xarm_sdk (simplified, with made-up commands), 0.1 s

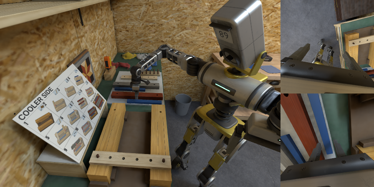R 314 -470 85, 0 0 -100, 61 80 0, 41. L 387 263 389, 0 0 -100, 46 -89 0, 110. Base. Camera 729 268 737, -41 -69 -60, -85 52 -1
right.set_servo_cartesian([314.3, -470.0, 84.7, -180.0, -0.3, 142.7])
right.set_gripper_position(313)
left.set_servo_cartesian([387.2, 263.1, 389.1, -179.7, 0.1, 27.5])
left.set_gripper_position(850)
base.move(0.0, 0.0, 0.0)

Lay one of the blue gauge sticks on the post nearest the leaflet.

right.set_servo_cartesian([311.8, -477.2, 79.7, -180.1, -0.1, 143.7])
left.set_servo_cartesian([387.2, 263.4, 389.0, -179.7, 0.1, 27.5])
